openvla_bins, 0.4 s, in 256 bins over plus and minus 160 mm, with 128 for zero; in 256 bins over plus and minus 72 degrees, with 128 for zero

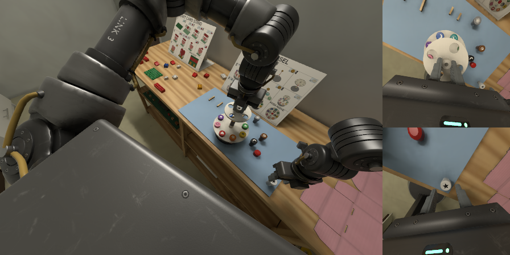R 331 197 483, 0 56 83, 99 14 -10, 44. L 196 -77 523, 10 41 91, 84 45 -30, 21. Camera 598, 0 -56 -83

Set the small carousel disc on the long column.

128 128 128 128 128 128 102 129 129 130 128 128 128 30
